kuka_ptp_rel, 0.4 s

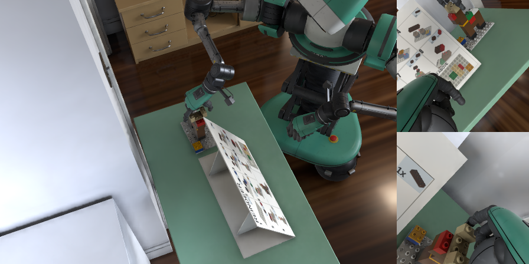R joints 137 59 -111 109 66 -91 86, 585 -303 156, -5 -8 -100, 77 -63 2, 60, tips 10 -5 124, 15 96 126, 6 45 63, -10 43 56, -22 42 51. L joints 87 52 -61 123 81 -68 8, 486 56 123, 0 -4 -100, -52 85 -3, 30, tips 15 -16 124, 15 -77 125, 7 -44 74, -10 -40 66, -22 -39 59. Torso joints 105. Base. Camera 1369 249 1546, -44 -31 -84, -47 88 -8

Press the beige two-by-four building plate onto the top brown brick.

R: PTP_REL {A1 3.40, A2 -0.56, A3 1.08, A4 -1.43, A5 3.01, A6 -2.16, A7 -3.12}
R: SET_index({index_x 2.0, index_y 0.1, index_z 0.0})
L: PTP_REL {A1 -0.17, A2 0.02, A3 -0.12, A4 -0.07, A5 -0.09, A6 0.15, A7 -0.09}
L: GRIP(29.5)
SET_torso({t1 0.9})
